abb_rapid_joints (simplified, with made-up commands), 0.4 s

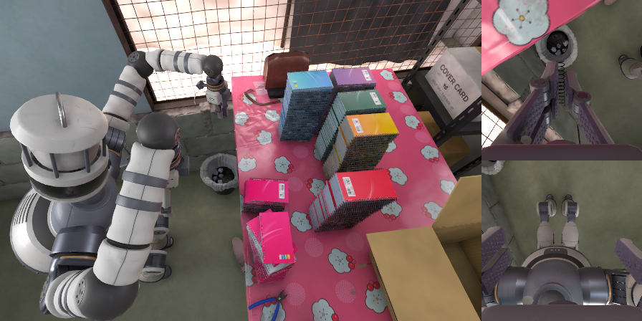R joints 170 11 93 73 -37 -115 76, 320 -23 1007, -16 0 -99, 0 -100 0, 120. L joints 170 65 53 92 -72 -93 -7, 444 396 803, 5 -1 -100, -49 -87 -2, 8. Torso joints 276. Camera 476 -285 1567, 4 51 -86, 100 -7 0
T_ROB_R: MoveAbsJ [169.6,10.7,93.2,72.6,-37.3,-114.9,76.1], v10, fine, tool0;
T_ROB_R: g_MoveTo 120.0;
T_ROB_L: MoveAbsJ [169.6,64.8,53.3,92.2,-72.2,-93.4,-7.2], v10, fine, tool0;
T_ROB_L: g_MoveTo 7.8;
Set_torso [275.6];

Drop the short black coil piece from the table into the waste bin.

T_ROB_R: MoveAbsJ [169.7,10.7,93.2,72.4,-37.4,-115.0,76.1], v10, fine, tool0;
T_ROB_L: MoveAbsJ [155.3,80.9,67.4,99.4,-83.5,-98.6,-11.4], v300, fine, tool0;
T_ROB_L: g_MoveTo 5.3;
